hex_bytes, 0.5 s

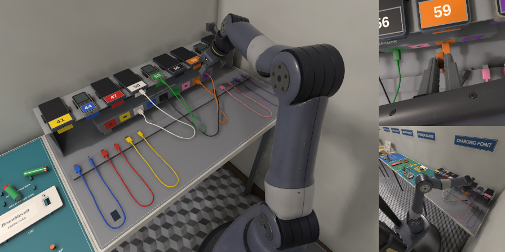R 46 477 744, -37 86 35, 68 0 73, 11. Base. Camera 597, -2 73 68, 100 2 0

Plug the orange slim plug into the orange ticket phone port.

8F888F7E973180C941FFF800800800
